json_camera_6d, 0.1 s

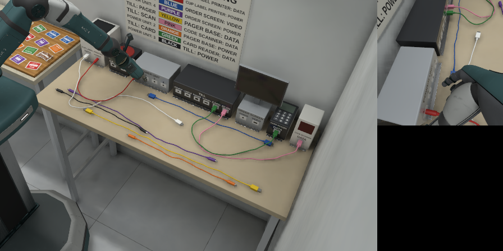R -223 -240 1669, -7 -13 99, 63 76 14, 71, tips 16 -12 123, 15 105 124, 7 43 74. Base. Camera 2039, 6 -67 -74
{"arm": {"position": [-0.223, -0.240, 1.669], "rotation": [0.774, -0.633, -0.029, 0.630, 0.764, 0.140], "gripper": 0.071, "thumb": [0.016, -0.012, 0.123], "index": [0.015, 0.105, 0.124], "middle": [0.007, 0.043, 0.074]}, "base": [0.000, 0.000, 0.000]}

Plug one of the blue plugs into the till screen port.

{"arm": {"position": [-0.219, -0.237, 1.667], "rotation": [0.715, -0.699, 0.007, 0.692, 0.709, 0.133], "gripper": 0.063, "thumb": [0.016, -0.002, 0.124], "index": [0.015, 0.095, 0.126], "middle": [0.007, 0.043, 0.074]}, "base": [0.000, 0.000, 0.000]}
